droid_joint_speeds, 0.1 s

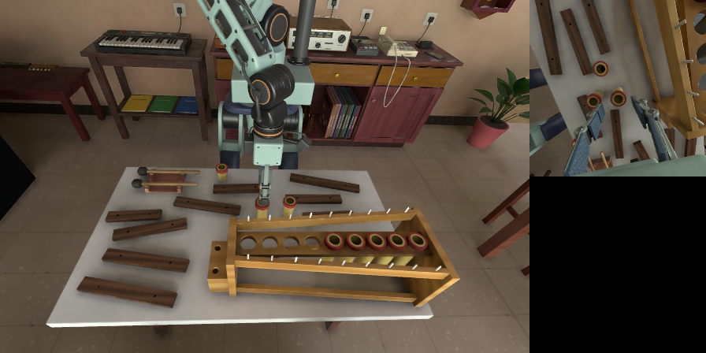R joints 47 48 58 122 -61 46 -40, 433 -4 884, 0 0 -100, 100 0 0, 60. Torso joints 392. Base. Camera 882 -42 1376, -71 6 -71, 3 100 5

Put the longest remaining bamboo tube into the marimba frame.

[-0.03, 0.03, -0.06, 0.01, -0.05, -0.05, 0.03, 0.56, 0.000, 0.000, 0.000, 0.00]
